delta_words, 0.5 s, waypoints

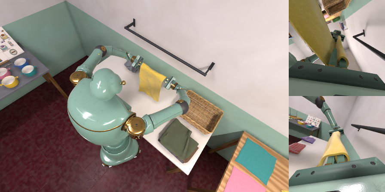R 193 939 755, -77 0 64, 52 -59 62, 4. L 68 943 857, 77 0 -64, 53 -57 63, 3. Base. Camera 1288, 5 86 51, 100 -6 0

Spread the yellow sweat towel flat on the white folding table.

R left 16 down 30 near 20 tipnear 2 cw 1 open 1 L left 16 down 29 near 19 tipleft 1 close 3 B500500500
